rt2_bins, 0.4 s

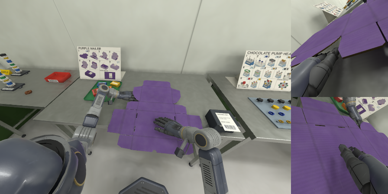R 392 -14 802, 7 11 -99, 56 82 13, 30, tips 56 104 74, 27 144 97, 4 153 102, -18 145 97, -40 122 87. L 598 292 766, 18 -29 -94, -50 79 -34, 28, tips 56 -104 75, 26 -140 101, 4 -153 102, -17 -145 97, -40 -122 87. Base. Head 17 43. Camera 113 26 1336, 70 22 -68, 29 -96 0

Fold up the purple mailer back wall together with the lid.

0 136 133 98 127 128 125 176 128 128 128 128 128 128 128 128 128 128 128 128 128 128 128 128 128 128 128 128 128 180 128 128 128 128 128 128 128 128 128 128 128 128 128 128 128 128 128 128 128 128
